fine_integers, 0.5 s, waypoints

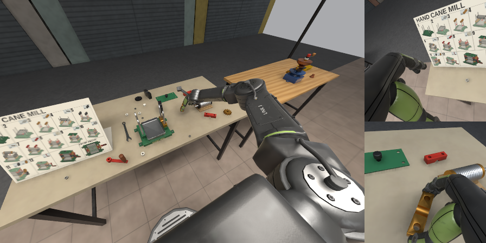R 685 -363 856, 29 32 -90, 73 -68 0, 77, tips 15 2 124, 24 94 126, 7 94 125, -10 42 56, -22 42 51. L 413 336 1153, 0 0 -100, -83 -56 -1, 96, tips 15 10 123, 24 -103 125, 6 -104 125, -10 -40 66, -21 -40 59. Base. Head -28 47. Camera 94 -37 1418, 60 -32 -73, -47 -88 0
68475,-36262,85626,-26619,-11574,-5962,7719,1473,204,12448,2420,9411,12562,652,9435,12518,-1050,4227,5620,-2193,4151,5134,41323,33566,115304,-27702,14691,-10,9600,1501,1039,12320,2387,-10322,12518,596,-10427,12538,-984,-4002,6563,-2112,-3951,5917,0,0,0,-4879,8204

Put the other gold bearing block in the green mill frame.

65814,-24945,100415,-24325,-14785,-5617,6267,2007,5303,11348,2220,6611,12462,596,6883,12122,-1073,4253,5582,-2138,4105,5175,41308,33569,115310,-27702,14689,-17,9600,1505,1040,12318,2313,-10430,12439,594,-10512,12516,-993,-4022,6543,-2082,-3955,5923,2,8,1,-4881,8203
